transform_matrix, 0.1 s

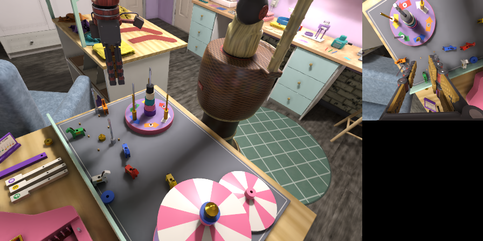R 639 208 262, -1 -1 -100, -3 100 -1, 30. Camera 638 780 618, -29 -66 -70, -95 29 12
matrix: -1.000 -0.027 -0.010 0.639 -0.027 1.000 -0.011 0.208 0.011 -0.011 -1.000 0.262; gripper: 0.030

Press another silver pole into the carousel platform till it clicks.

matrix: -0.993 -0.121 -0.001 0.665 -0.121 0.993 -0.005 0.250 0.002 -0.004 -1.000 0.240
